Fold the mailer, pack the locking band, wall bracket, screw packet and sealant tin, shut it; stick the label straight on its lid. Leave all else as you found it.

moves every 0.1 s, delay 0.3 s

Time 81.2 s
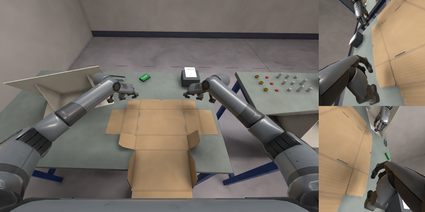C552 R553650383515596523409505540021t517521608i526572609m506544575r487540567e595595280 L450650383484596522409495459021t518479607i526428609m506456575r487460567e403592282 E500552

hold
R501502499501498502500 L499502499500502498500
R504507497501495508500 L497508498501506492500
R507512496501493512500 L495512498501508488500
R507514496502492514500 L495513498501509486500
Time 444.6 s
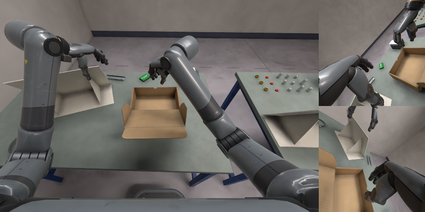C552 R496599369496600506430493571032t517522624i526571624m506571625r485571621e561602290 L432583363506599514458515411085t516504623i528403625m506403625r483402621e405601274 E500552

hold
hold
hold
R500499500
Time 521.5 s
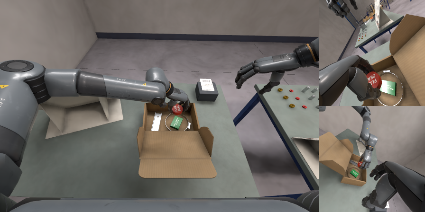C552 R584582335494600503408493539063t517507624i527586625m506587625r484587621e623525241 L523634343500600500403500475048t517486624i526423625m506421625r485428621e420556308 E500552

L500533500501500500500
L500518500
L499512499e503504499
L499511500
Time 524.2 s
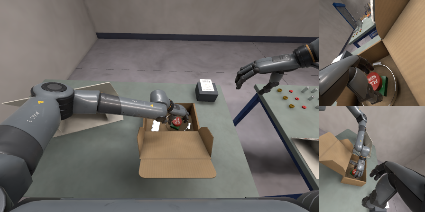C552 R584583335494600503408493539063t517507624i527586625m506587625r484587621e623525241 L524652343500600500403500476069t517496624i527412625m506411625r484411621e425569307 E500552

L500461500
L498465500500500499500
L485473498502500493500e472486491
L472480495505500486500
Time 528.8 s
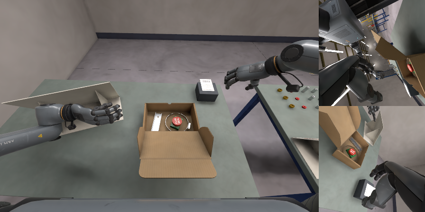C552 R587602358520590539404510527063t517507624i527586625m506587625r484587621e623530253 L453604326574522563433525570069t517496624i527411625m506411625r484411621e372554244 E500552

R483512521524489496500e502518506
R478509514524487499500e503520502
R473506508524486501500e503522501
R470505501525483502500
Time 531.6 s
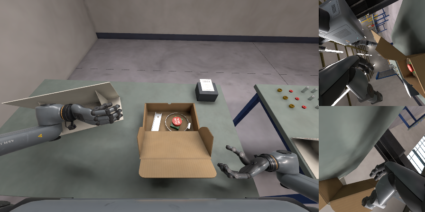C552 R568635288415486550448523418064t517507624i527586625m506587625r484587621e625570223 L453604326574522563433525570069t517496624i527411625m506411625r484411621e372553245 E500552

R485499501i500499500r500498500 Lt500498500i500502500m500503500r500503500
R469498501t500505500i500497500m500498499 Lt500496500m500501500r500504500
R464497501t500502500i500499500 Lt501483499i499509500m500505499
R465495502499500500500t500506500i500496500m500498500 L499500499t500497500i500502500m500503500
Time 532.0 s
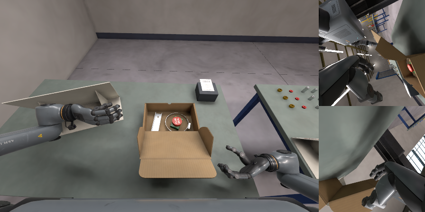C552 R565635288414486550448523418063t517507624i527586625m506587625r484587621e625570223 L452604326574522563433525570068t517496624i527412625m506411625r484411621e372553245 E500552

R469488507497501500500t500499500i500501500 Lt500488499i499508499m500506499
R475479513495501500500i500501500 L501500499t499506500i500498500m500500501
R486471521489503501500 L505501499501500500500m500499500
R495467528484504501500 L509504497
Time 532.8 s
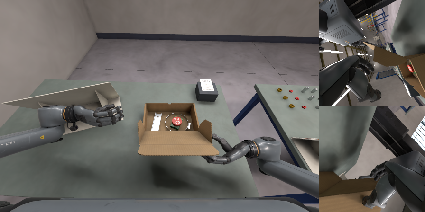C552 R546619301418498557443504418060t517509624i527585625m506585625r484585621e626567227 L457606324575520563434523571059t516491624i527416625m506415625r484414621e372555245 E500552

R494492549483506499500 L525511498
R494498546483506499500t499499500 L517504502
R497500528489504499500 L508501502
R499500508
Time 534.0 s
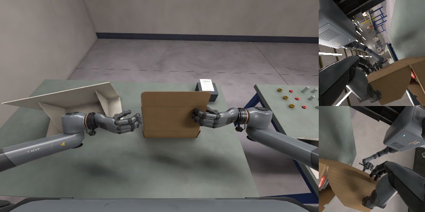C552 R543613328425521563434476429061t516508624i527585625m506585625r484585621e625573242 L471613322575519563434522572060t516491624i527415625m506415625r484414621e374567247 E500552

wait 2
R499501504498500500500 L515501509497499500500
R499502509495501500500 L529502518494499500500
R500503512493501500500 L530504523492499501500
R500504513492500500500t500501500 L524505525490499501500
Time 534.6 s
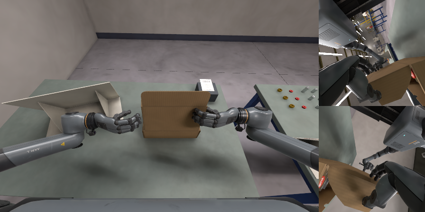C552 R543613328425522563434476429060t517508624i527585625m506585625r484585621e625573243 L472613322575519563434522572060t516491624i527415625m506415625r484414621e374569249 E500552

R500506515489500500500 L514507524487500500500
R499508518486500500500 L505509522485500500500
R499510520484500499500 L501510522483500500500
R500512521483500500500t500499500 L501512521483500501500
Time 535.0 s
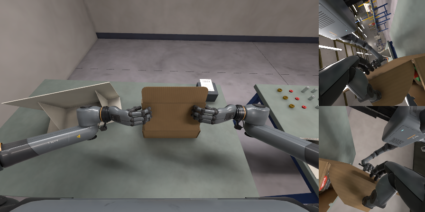C552 R543615334426530560433466434060t517509624i527585625m506585625r484585621e623575248 L484615334574530560433533567060t516491623i527415625m506415625r484414621e379576260 E500552

R500514520482500500500 L501514520483500501500
R500515519482500500500 L500515519483500500500
R500516517483500499500t500501500 L500516517483500500500
R500517515484500499500t500501500 L500516515484500500500
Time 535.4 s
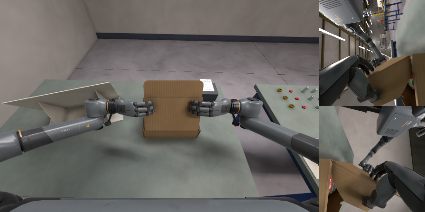C552 R543620342425542552433452443060t517508623i527585625m506585625r484585621e619579258 L484620342574543552433547557060t516491623i527415625m506415625r484414621e384577270 E500552

R500511509491500500500 L500510509490500500500e508499512
R499503503497500500500
hold
hold
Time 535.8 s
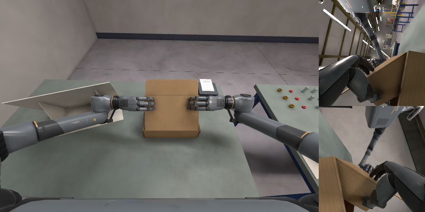C552 R543627348425554539433440456061t517508623i527585625m506585625r484585621e615582266 L484627348575553540433560544060t517492624i527415625m506415625r484414621e389579277 E500552

R500500500 Lt501500500
hold
Rm500499499 L500501501
hold
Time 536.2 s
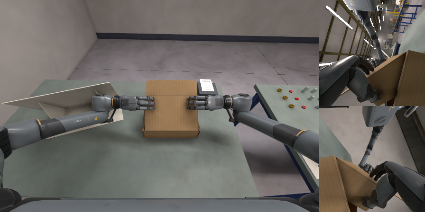C552 R543628349425554539433440456061t517508623i527585625m506585625r484585621e615582267 L484628348574554539433560544060t516492623i527415625m506415625r484414621e389578278 E500552

hold
R512506503497501500500 L485492492t500503500i500497500m500497500r500498500
R522512506494501500500 L474484486499500501500t500508500i501492500m500491500r499492500
R519518509495500500500 L485483487494496503500t499514500i501487500m500486500r499487500
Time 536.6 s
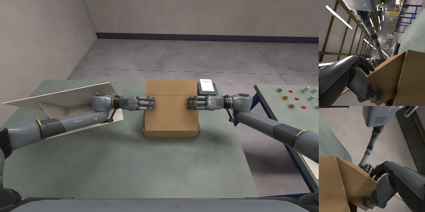C552 R543628349425554539433440456060t517508623i527585625m506585624r484585621e615582267 L484628349574554539433560544061t517492624i527415625m506415625r484414621e389578278 E500552

R511524513i500499500m500499501 L503486493489491504500t500516499i501488500m500484500r499487500
R505529514i500498500 L512489498487489505500t500514498i501490499m500487500r499489500
R502528512i500496500 L513491500487489506500i501493499m500492500r499493500
R501518507 L512492500488489505500i501494499r499494500
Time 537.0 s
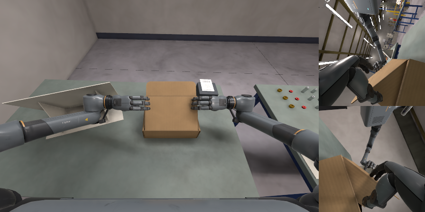C552 R550634352425556536433437460061t517509623i527587624m506586624r484585621e610585272 L478622344571559540429560537082t517502624i528404625m506404625r483404621e383571271 E500552

Ri499494501 L512493500488488504500
L512495500488488504500
Ri499494501 L513497502488487504500
L513498504488487503500
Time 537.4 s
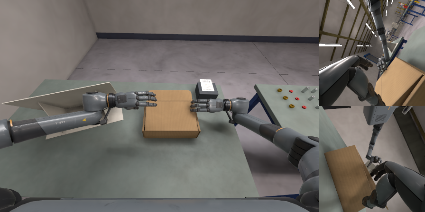C552 R551643355425556536434437460061t517509623i527588624m506585625r484585621e604590275 L483619344559571538420559512096t517513622i529394624m506393625r482394621e381567270 E500552

Ri500495500 L513499505488487503500
Ri500495499 L513500505489487503500
L514502505489487502500
L514503506489487502500
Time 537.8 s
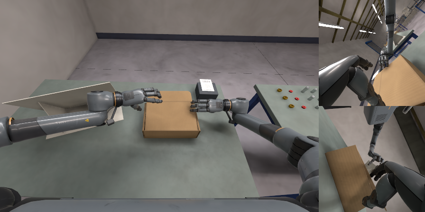C552 R551643356426556536433437461060t517509623i527585625m506585625r484585621e604589276 L488618345548581534418555485096t517513622i529395624m506393625r482393621e382566273 E500552

Ri500497500 L513503506489486503500
Ri500498500 L513505507489486503500
L514505507490486502500
L514506507490485503500
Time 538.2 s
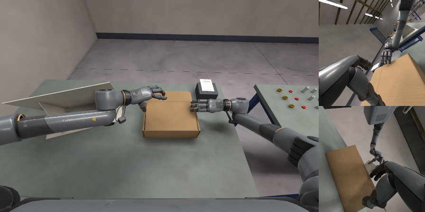C552 R551643356426556536433437461059t517509623i527583625m506585625r484585621e605589275 L494619347538588528422547459096t517513622i529396624m506393625r482393621e385568278 E500552

Ri500498500 L513506507491485503500
L513506508492485503500
L513508508491485503500
L514509508492485503500
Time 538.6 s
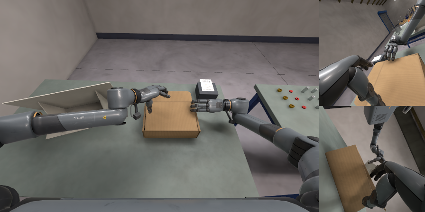C552 R551643356426557536433437461059t517509623i527584625m506585625r484585621e605589275 L499622350529593521432535436096t517513622i529396624m506393625r482393621e391573283 E500552

Ri500499500 L514509508493485504500
L513509507493484504500
L513508507494484504500
L513508507495484505500
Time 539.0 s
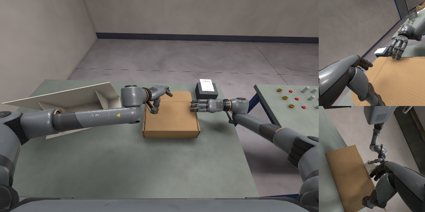C552 R551643356426557536433437461059t517509623i527584625m506585625r484585621e605589275 L505626353521597514448523418096t517513622i529396624m506393625r482393621e401579290 E500552

L513509506495483505500
Ri500499500 L512509505496483505500
L512509505497484506500
L512509505497484506500e533503512
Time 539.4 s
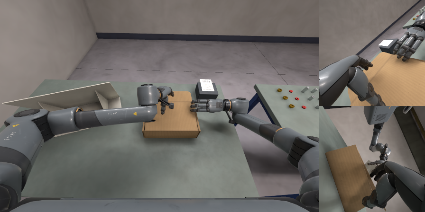C552 R551643356426557536433437461059t517509623i527584625m506585625r484585621e605589275 L510630356512599509469512406096t517513622i529396624m506393625r482393621e414584296 E500552

L511508504498484506500
L507504502499490504500
hold
hold
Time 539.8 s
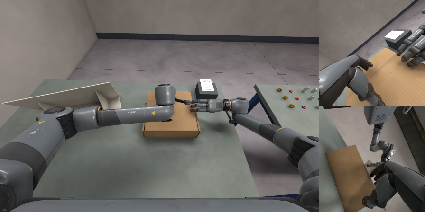C552 R551643356426557536433437461060t517509623i527585625m506585625r484585621e605589275 L515634359502600505494505400096t517513622i529396624m506393625r482393621e428586300 E500552

R499500500
hold
hold
hold
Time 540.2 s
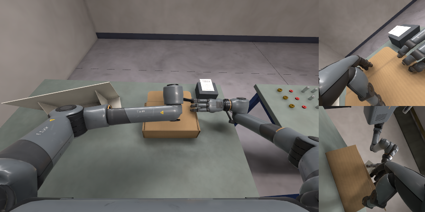C552 R551643356426557536433437461060t517509623i527585625m506585625r484585621e605589275 L516634359500600504500504400096t517513622i529396624m506393625r482393621e430586301 E500552

L500500499
hold
hold
hold
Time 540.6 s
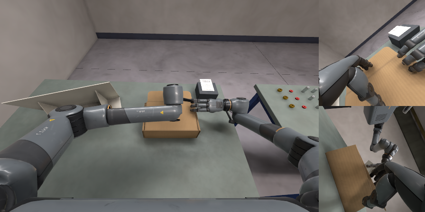C552 R551643356426556536433437461060t517509623i527585625m506585625r484585621e605589275 L516634359500600504499504400096t517513622i529396624m506393625r482393621e430587300 E500552

Ri500499501 Li500497499
Lt500506498i501490496m500495498r500498499
Lt500515492i502484491m500487492r499491495
Ri500499500 Lt500520487i502480486m500484489r499487492
Lt500517488i502483486m500485488r498480485
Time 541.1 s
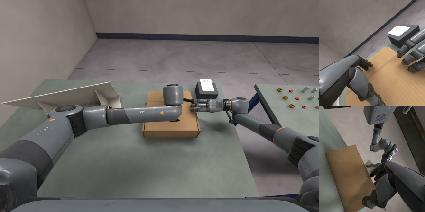C552 R551643356426556536433437461060t517509623i527585625m506585625r484585621e605589275 L516634358500600504499504400096t517514621i529392623m506392624r482393621e430587300 E500552

Lt500510491m500489491r498486488
Lm500492493r499491492
Ri500499499 Lm500495496r500496496
hold
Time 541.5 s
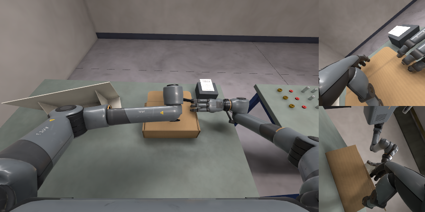C552 R551643356426556536433437461060t517509623i527585625m506585625r484585621e605589275 L516634358500600504499504400096t517536607i532371607m506373610r480372606e430587300 E500552

L500504501
L500511501
R503494500 L500517501
R509484500 L500518501
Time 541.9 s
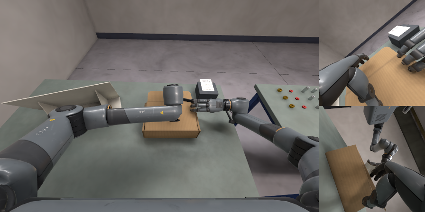C552 R551643356426556536433437461060t517509623i527585624m506585625r484585621e605589275 L516635359500600504499504400096t517536607i532370607m506369607r480370604e430587300 E500552

R513483488e519484487 L500514500
R511490466499500499500i500501501 L500507499
R510496450
R512499446499501498500
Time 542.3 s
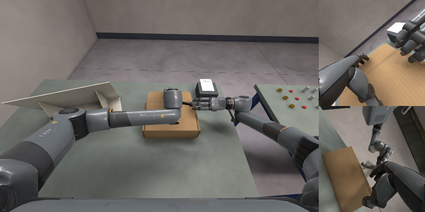C552 R554638354426557536433437461059t517509623i527584624m506585625r484585621e609585272 L516642359500600504499504400096t517536607i532370606m506369607r480369604e431589299 E500552

R514502448498502496500
R514505449497503494500 Lm500501501
R507509453496504492500
R496514457495505488500
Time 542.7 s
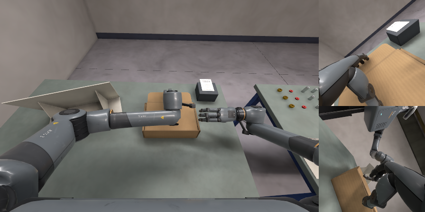C552 R559638331430561536429440464060t517509623i527585625m506585625r484585621e622576254 L516642359500600504499504400096t517536607i532370606m506368607r480369604e431589299 E500552

R481516465494506486500
R466515476493507486500
R454513486493507486500
R449512492494506487500
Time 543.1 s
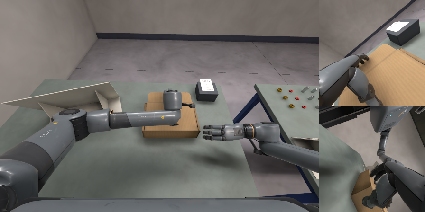C552 R558644313444575537417451474060t517509623i527585625m506585625r484585621e627563242 L516642359500600504499504400096t517536607i532370606m506369608r480369604e431589299 E500552

R449510497495505489500
R454509501496504491500
R466512506498502494500
R484516512499501498500
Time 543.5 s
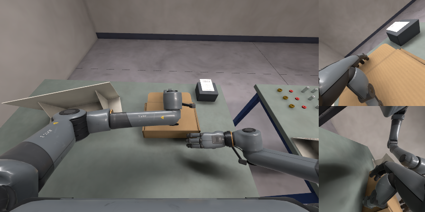C552 R538650308464587534407466487060t517509623i527585625m506585625r484585621e626566246 L516642359500600505499505400096t517536607i532370606m506369608r480369604e431589299 E500552

R497515512
hold
hold
hold
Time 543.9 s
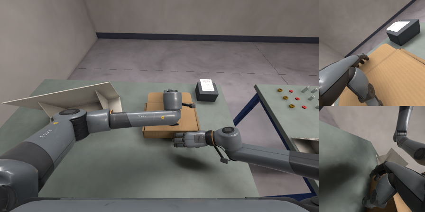C552 R529656312469589533405471490060t517509623i527585625m506585625r484585621e623573254 L516642359500600505499505400096t517536607i532370606m506369608r480369604e431589299 E500552

hold
hold
hold
hold
hold
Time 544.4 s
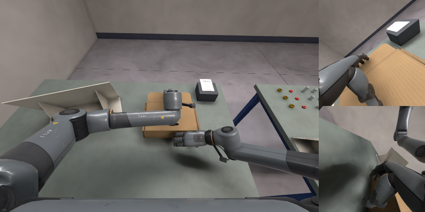C552 R529656312469589533405471490060t517509623i527585625m506585625r484585621e623573254 L516642359500600504499504400096t517536607i532370606m506369608r480369604e431589299 E500552

L500506503492499500500m500500499
L499512506484499500500
L500513509481500500500
L500514510480500500500m500501501
L500516510480500500500e521491507
L499516506481500500500m500502502
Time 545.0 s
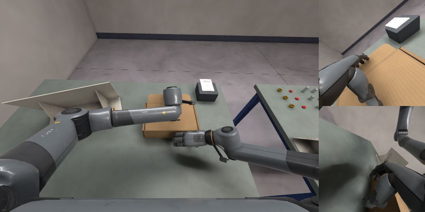C552 R529656312469589533405471490060t517509623i527585625m506585625r484585621e623573254 L516645360500599490500490401096t517536607i532370606m506368606r480369604e435588301 E500552

L499507496486500500500i500502501m500502502
R500500500 L500498487491500500500m500502502
L500495487m500500501
Li499506504r500502502
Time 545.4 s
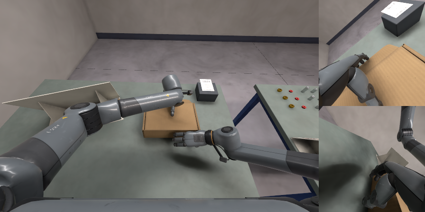C552 R529656312469589533405471490060t517509623i527585625m506585625r484585621e622573254 L515650363500593464500464407096t517536607i532368605m506369607r479369603e442586303 E500552

Rr500501500 Li499507505
Li499508506r500503503
Li499508506
L501499498496500500500i499508506m500501500
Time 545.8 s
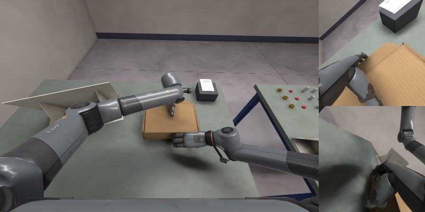C552 R529657311469589532405471489060t517509623i527585625m506585625r484584621e623573254 L515649360500591460500460409096t517536607i532366603m506368607r479367602e442586303 E500552

L501498499492500500500i499508506r500503502
Rr500502500 L501498501490501500500i499509506
L501498501491501500500
Li499508506
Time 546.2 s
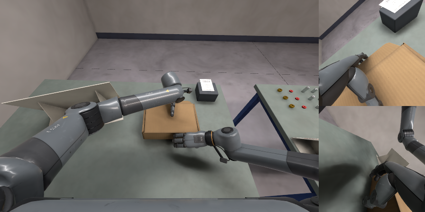C552 R529657311469589532405471489060t517509623i527585625m506585625r484584621e623573254 L515648360501590456501456410096t517536607i532368604m506369608r479369604e444585303 E500552

Rr500502501 L501500497498500500500
L501500497
Li499508505
hold
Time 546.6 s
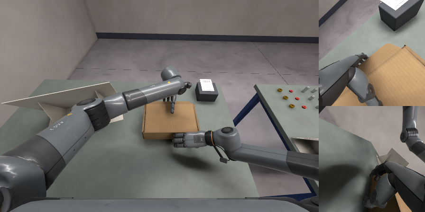C552 R529657311469589532405471489060t517509623i527585625m506585625r484585621e622573254 L515648360500585447501447415096t517536607i532370606m506369608r480370605e447583304 E500552

Li499505506m500505507r501505506
hold
Rr500502500 Li499506505m500505506r500504505
Lm500505506r500503503
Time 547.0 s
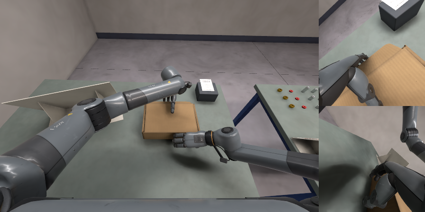C552 R529657311469589532405471489060t517509623i527585625m506585625r484585621e623573254 L515647361501585447501447415096t517536607i532370606m506370608r480370605e448583304 E500552

Li499505504m500506506
Lm500506506r500502501
Li500505504m500506506
Lm500506506
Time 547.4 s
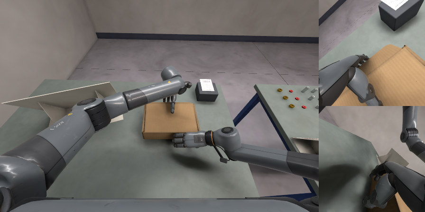C552 R529657311469589532405471489060t517509623i527585625m506585625r484585621e623573254 L515647361501585447501447415096t517536607i532372609m506374616r480372609e448583304 E500552

Li500504504m500507506
Li500504503m500510505r500502502
Li500504503
Rr500502500 Li500504503
